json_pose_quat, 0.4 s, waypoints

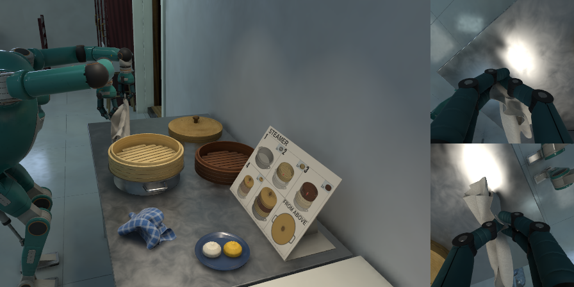R 432 -49 160, 1 0 -100, -89 45 -1, 0, tips 0 -6 146, 12 2 146, -12 5 148. L 554 189 155, 0 1 -100, 77 -64 0, 0, tips 0 5 144, 12 2 145, -12 -1 146. Base. Camera 303 -1674 764, 35 84 -42, 93 -36 6
{"right": {"position": [0.432, -0.049, 0.160], "rotation": [0.004, -0.522, 0.853, -0.001], "gripper": 0.000, "thumb": [0.000, -0.006, 0.146], "index": [0.012, 0.002, 0.146], "middle": [-0.012, 0.005, 0.148]}, "left": {"position": [0.554, 0.189, 0.155], "rotation": [0.002, -0.904, -0.427, -0.002], "gripper": 0.000, "thumb": [0.000, 0.005, 0.144], "index": [0.012, 0.002, 0.145], "middle": [-0.012, -0.001, 0.146]}, "base": [0.000, 0.000, 0.000]}

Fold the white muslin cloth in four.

{"right": {"position": [0.415, -0.069, 0.240], "rotation": [0.000, -0.588, 0.809, -0.001], "thumb": [0.000, 0.023, 0.128], "index": [0.012, -0.017, 0.135], "middle": [-0.012, -0.020, 0.134]}, "left": {"position": [0.498, 0.187, 0.235], "rotation": [0.003, -0.861, -0.509, 0.000], "thumb": [0.000, -0.020, 0.129], "index": [0.012, 0.021, 0.135], "middle": [-0.012, 0.020, 0.134]}}
